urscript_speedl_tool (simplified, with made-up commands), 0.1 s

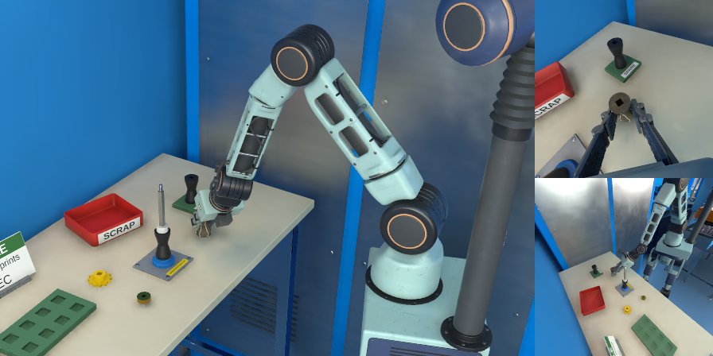R -114 977 1513, -27 74 61, 92 0 40, 30. Base. Camera 1865, 2 49 87, 100 -4 0

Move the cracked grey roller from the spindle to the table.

speedl(in_tool([0.000, 0.000, 0.000, 0.00, 0.00, 0.00]), a=5)
rq_move(167)
set_base([0.000, 0.000, 0.00])
